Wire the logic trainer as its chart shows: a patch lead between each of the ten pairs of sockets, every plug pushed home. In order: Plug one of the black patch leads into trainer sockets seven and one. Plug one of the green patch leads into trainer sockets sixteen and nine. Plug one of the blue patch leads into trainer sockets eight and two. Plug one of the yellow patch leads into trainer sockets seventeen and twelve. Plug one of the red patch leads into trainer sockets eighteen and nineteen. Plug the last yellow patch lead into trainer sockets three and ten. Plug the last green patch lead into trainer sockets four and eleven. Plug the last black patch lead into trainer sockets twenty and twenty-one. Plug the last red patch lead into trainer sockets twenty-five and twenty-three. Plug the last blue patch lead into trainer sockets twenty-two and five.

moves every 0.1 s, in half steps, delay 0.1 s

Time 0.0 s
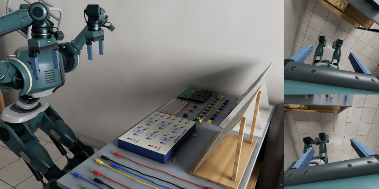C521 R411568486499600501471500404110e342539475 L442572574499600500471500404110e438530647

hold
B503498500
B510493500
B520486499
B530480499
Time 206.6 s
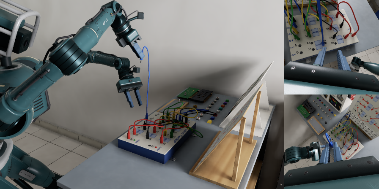C521 R499558512549583527549500413011e448539431 L494619524532576444413500451034e420577603

L536554505
L530548487
L525534475
L519518474
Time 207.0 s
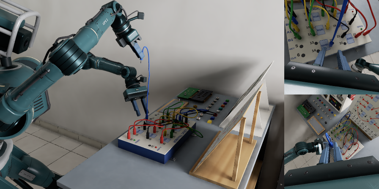C521 R499558512549583527549500413011e448539431 L502630524531576444413500451034e423583600

L510506484
hold
hold
hold
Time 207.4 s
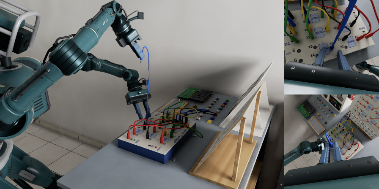C521 R499558512549583527549500413011e448539431 L504631521532576444413500451034e426584596

hold
L505498497
L507496496
hold
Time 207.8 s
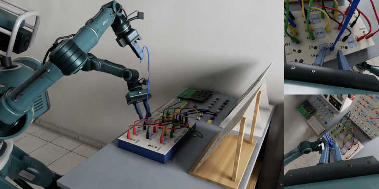C521 R499558512549583527549500413011e448539431 L504631521532576444413500451034e426584596

L501500498
hold
hold
L500500500502500501467
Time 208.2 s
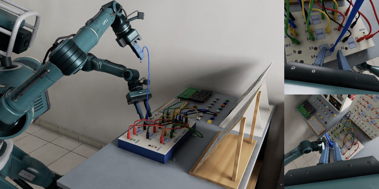C521 R499558512549583527549500413011e448539431 L505631521532576444413500451034e427584595

hold
L500500500500500500500
hold
hold
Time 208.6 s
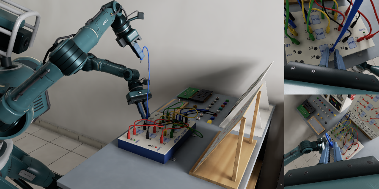C521 R499558512549583527549500413011e448539431 L505631521532577444413500451013e427584595

hold
R498504499 L502498501
R494528498501506498500 L507488506
R493556496501514496500e503506482 L515478514
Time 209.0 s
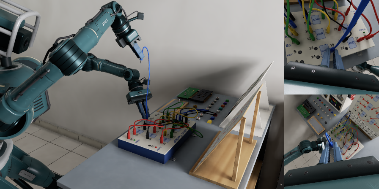C521 R499559512549583527548500412011e448540431 L505630521532577444413500451011e427584595

R491580494501520496500e503508480 L530478526
R489596493503524495500e506510485 L542482536
R489604493503528495500 L549488542
R491606494502528494500 L551494544
